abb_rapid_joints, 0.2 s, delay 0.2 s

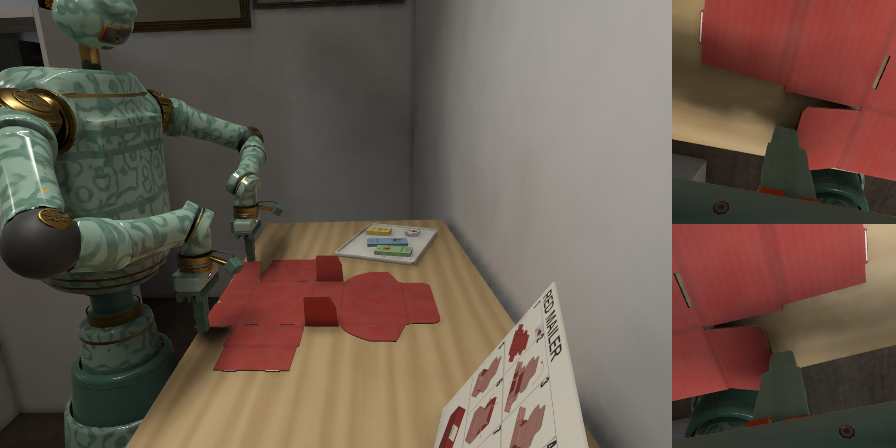R joints 56 50 -87 125 85 -101 107, 313 -201 46, -1 -3 -100, 2 -100 3, 0. L joints 70 46 -103 124 84 -91 113, 314 179 46, 0 2 -100, 1 -100 -2, 0. Torso joints 370. Base. Camera 657 -991 490, -8 96 -29, 100 7 -3
T_ROB_R: MoveAbsJ [56.0,50.4,-87.0,125.0,84.8,-101.4,107.0], vmax, fine, tool0;
T_ROB_R: g_MoveTo 0.0;
T_ROB_L: MoveAbsJ [69.8,46.0,-103.1,124.4,83.5,-91.5,112.8], vmax, fine, tool0;
T_ROB_L: g_MoveTo 0.0;
Set_torso [369.6];
Set_base [0.0,0.0,0.0];

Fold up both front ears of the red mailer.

T_ROB_R: MoveAbsJ [56.2,52.1,-86.2,126.3,85.4,-100.4,105.6], vmax, fine, tool0;
T_ROB_L: MoveAbsJ [70.3,47.9,-102.4,125.8,84.0,-90.9,111.7], vmax, fine, tool0;
Set_base [0.1,0.1,0.0];
